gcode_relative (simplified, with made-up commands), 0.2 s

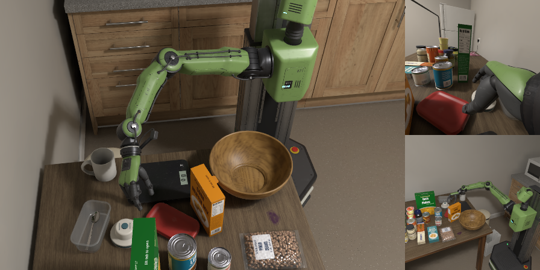R 575 -599 107, 46 34 -82, 84 -47 28, 43, tips 15 7 125, 15 88 126, 6 43 74, -10 40 66. Camera 1406 -568 1255, -68 12 -72, 15 99 2

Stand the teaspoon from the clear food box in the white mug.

G91 G1 X-3.8 Y-20.5 Z-1.6 A-9.0 B-9.2 C-0.9 S27.5
M100 (thumb) 0.0 7.4 0.7
M100 (index) 0.0 -7.4 0.6
